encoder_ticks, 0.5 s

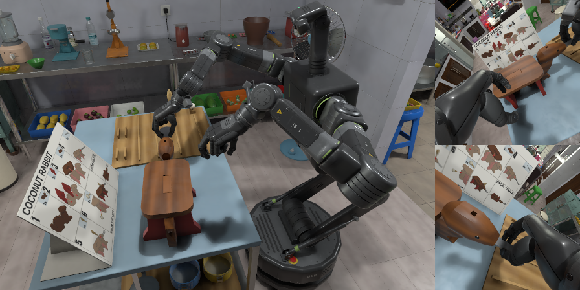R joints 118 13 -108 80 75 -66 76, 620 -5 156, 3 2 -100, 100 -4 3, 14, tips 14 32 124, 23 61 125, 6 61 126, -10 43 56, -22 42 50. L joints 110 70 -71 119 81 -83 52, 469 278 259, 7 -12 -99, -100 0 -7, 52, tips 15 -13 124, 24 -81 125, 7 -80 125, -10 -40 66, -22 -40 59. Torso joints 207. Base. Camera 593 939 772, -15 -80 -59, -98 19 -1
3392,2195,816,2963,2899,1294,2917,14,14,32,124,23,61,125,6,61,126,-10,43,56,-22,42,50,3298,2846,1236,3402,2973,1103,2635,52,15,-13,124,24,-81,125,7,-80,125,-10,-40,66,-22,-40,59,207,0,0,2048

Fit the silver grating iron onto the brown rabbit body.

3391,2195,817,2963,2898,1295,2918,19,14,30,124,23,64,126,6,64,126,-10,43,56,-22,42,50,3298,2846,1236,3401,2973,1103,2634,52,15,-14,124,24,-81,125,7,-80,125,-10,-40,66,-21,-40,59,207,0,0,2048
